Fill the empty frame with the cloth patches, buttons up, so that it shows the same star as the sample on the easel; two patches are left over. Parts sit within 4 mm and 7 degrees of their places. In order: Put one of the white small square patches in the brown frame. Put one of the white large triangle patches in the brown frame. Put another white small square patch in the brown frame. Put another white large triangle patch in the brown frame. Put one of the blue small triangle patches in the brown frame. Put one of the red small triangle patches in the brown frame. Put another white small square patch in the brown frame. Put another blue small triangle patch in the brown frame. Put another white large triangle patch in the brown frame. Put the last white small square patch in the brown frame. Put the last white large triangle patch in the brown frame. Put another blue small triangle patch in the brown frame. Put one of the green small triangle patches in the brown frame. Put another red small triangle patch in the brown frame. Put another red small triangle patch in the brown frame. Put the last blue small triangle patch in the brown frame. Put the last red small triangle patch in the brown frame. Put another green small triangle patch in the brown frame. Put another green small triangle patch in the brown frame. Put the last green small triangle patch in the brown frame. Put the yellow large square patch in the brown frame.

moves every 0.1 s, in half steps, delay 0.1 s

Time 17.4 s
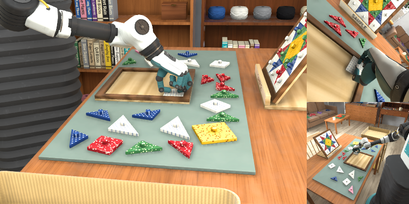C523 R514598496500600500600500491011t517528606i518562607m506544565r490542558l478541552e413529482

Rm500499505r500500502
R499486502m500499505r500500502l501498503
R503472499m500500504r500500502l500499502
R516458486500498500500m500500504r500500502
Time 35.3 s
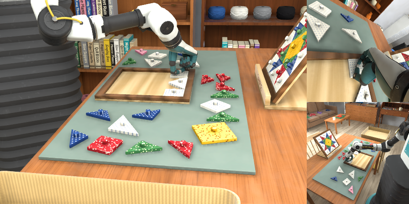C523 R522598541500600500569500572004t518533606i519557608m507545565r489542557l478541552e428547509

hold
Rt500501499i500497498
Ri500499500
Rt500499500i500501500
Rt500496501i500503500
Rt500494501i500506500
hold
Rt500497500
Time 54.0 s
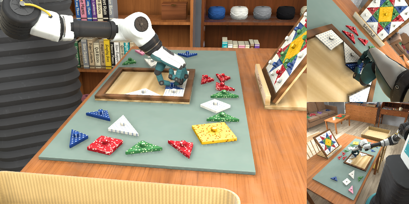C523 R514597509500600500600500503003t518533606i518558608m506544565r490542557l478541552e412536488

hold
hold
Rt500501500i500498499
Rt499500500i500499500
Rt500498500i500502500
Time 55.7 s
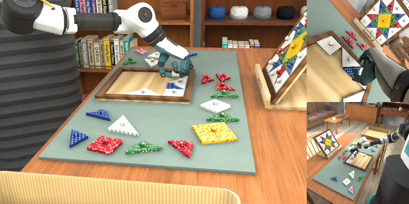C523 R518589512500600500599500513011t518528606i517566608m506544574r490540565l478540559e418533487

R560498546500456500500l500499501
R564496550500452500500
R564496550500450500500
R559496548500452500500
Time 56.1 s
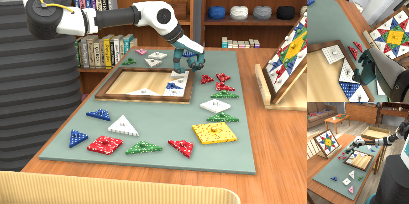C523 R529589520500600500592500540011t518528606i517566608m506544574r490540566l479539560e428538497

R554496545498458499500
R544498538498466499500
R533504528501474498500
R519506516501482498500
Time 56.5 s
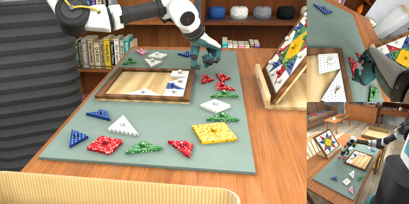C523 R541590530500600500574500567011t518528606i517566608m506544574r490540566l478539560e446539513

R505502507
hold
hold
hold
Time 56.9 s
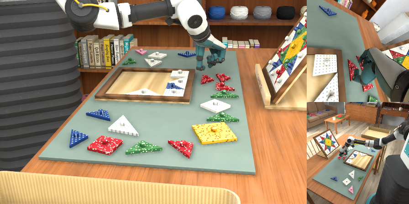C523 R543591531500600500570500571011t518528606i517566608m506544574r490540566l478539560e448538515

hold
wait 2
R496494500
hold
hold
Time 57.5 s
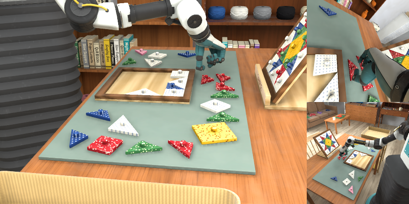C523 R543591531500600500570500571011t518528606i517566608m506544574r490540566l478539560e448539514

hold
R499520502
R499542502
R497542501
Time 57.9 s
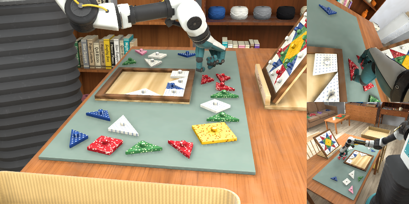C523 R543595531500600500570500571011t518528606i517566608m506544574r490540566l478539560e448539516

R499524502
R497508501
R497500501
Ri500499500
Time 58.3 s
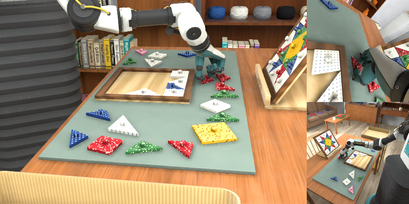C523 R543599531500600500570500571011t518528606i517566608m506544574r490540566l478539560e449539518

hold
Rt500505500i501495500
Ri501495500
Ri501495500
Rt500498500i500495500
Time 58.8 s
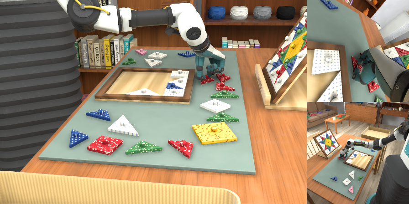C523 R543599531500600500570500571005t518532607i518561608m506544574r490540566l478539560e449539518

Ri500495500
Ri500495500
Rt500501499i500499499
Rt500504498i500498498m500500498r500500498l501501498
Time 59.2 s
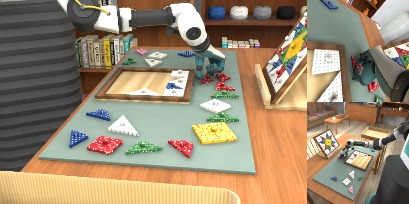C523 R543599531500600500570500571006t517530607i519556608m506544574r490540566l478539560e449539518

R497496501m500500497r500500497
R497488501t500504499i500497499m500500497l501500497
R497480501i501496499m500500497r500500497l500500497
R497468501m500500497r500500497
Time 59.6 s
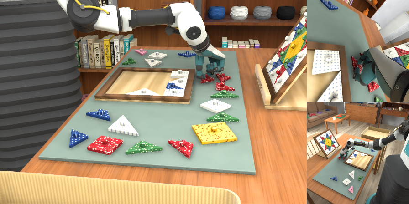C523 R543598531500600500570500571003t518533606i518558608m507544571r490540563l479539557e449539517

R496462500500498500500t500501499m500500497r500500497l500500498
R484458492500492500500t500500499i500497498m500500497r500500497l500501498
R469462482500484500500r500501498
R448474469500474500500
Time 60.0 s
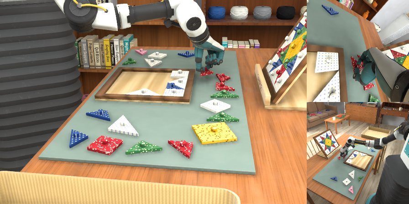C523 R540590529501600500566500575003t518532606i518557608m507544567r490540560l479540554e446538511

R433488460500464500500m500500501r499501500
R419496448499456502500t500501500
R410496443501450503500i501496498
R404496441502448501500t500502499m500500499
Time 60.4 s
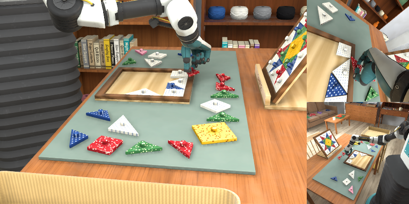C523 R525589519500600499542501591003t518532606i518557608m507544568r490541560l478541554e438532495

R406496442502448501500t500503499i501495498m500501498r500501499l500500499
R415496446502454501500r500501498
R425496453502460501500m500500498
R440498463500468500500m500500499l501501499
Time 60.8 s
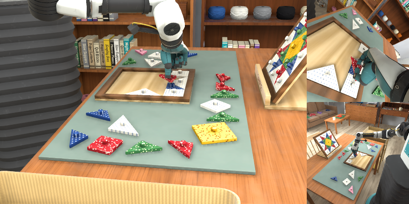C523 R508589508501600500510500600003t518533607i519557608m507545566r490542558l478541553e431520481

R456502471499476502500
R476502486499486502500t500502499
Rt500501499i500497498m500500501r500500501l500499501
Rm500500502
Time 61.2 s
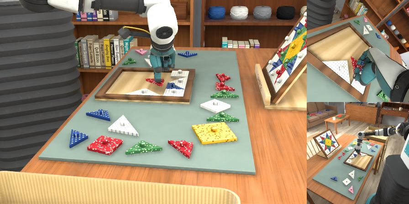C523 R502590504500600500498500600003t518533607i518557608m507544565r490542558l479541553e430517479

Rr500499502l500499502
R499498502i501496498m500500502
R499514502500502500500
R497528501500504500500
R496530503
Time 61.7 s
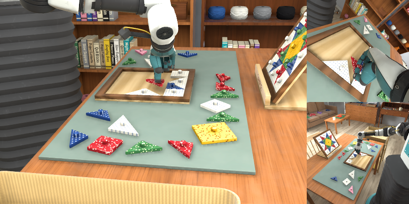C523 R502592504500600500499500600003t518533606i519558608m507544567r490541560l478540554e430520481

R499520502500502500500
R500512500
R499504497
R498500495
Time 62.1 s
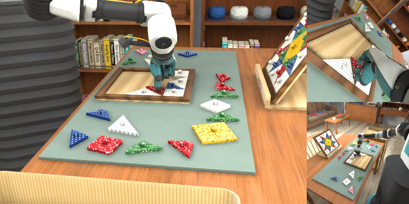C523 R502597504500600500500500600003t518533606i519558608m507544568r490541560l478540554e430523483

R500498491
R503498490
R501498494
R499498497
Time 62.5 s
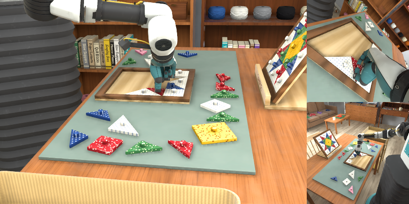C523 R502597502500600500500500600003t518533606i519558608m507544568r490541560l478540554e431523483

hold
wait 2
Ri500498499
Rt501500500i500499500
Rt500498500i500502500
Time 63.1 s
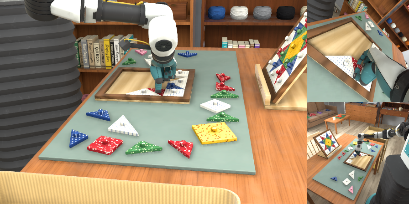C523 R502597502500600500500500600003t518533607i518558608m507544568r490541560l478540554e431523483

Rt500495502i500504500
Rt499494501i499508500m500500502r500500502l500500501
Rt500496500i499507500m500499504l500500502
Rt500499499i499504500m500499505l500500503
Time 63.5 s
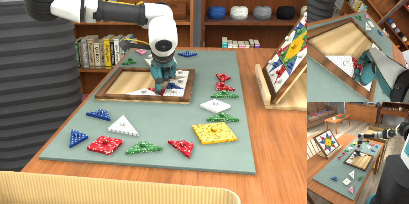C523 R502597502500600500500500600011t517528608i518564608m507544569r490541561l478540555e431523483

Rt500501499r500500502l500500502
R499490502i500499499m500500503r500500502
R499478502r500500502l501500501
R503464499500504500500r500500502l501500501
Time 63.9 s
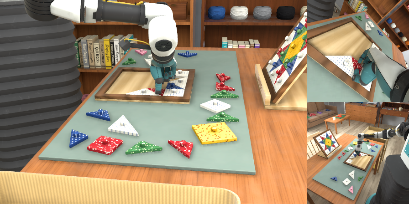C523 R502597501500600500500500600012t517528607i517566608m507543573r490541563l478540557e431521482

R510456494500512500500
R521460486500524500500l500499501
R530478479500534500500r500499501
R539492475500544500500
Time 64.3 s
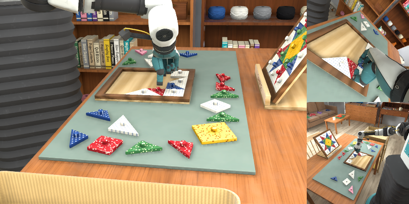C523 R505589499500600500512500599011t517528607i518565607m507543574r490541565l478540559e431515478

R546498471501552498500l501500501
R549496469501556498500
R550496467498556499500
R550496467498556499500
